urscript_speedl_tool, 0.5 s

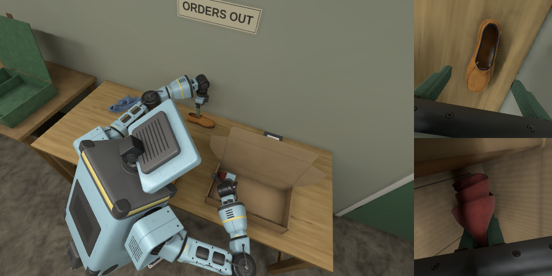R 198 1035 508, 25 72 64, 26 -69 68, 13. L 17 933 956, -1 100 0, 29 1 96, 100. Base. Camera 1071, 5 79 61, 100 -6 0

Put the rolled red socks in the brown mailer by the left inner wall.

speedl(in_tool([-0.001, -0.027, -0.015, 0.00, 0.00, 0.00]), a=5) # right
rq_move(238) # right
speedl(in_tool([0.000, 0.000, 0.000, 0.00, 0.00, 0.00]), a=5) # left
rq_move(24) # left
set_base([0.000, 0.000, 0.000])
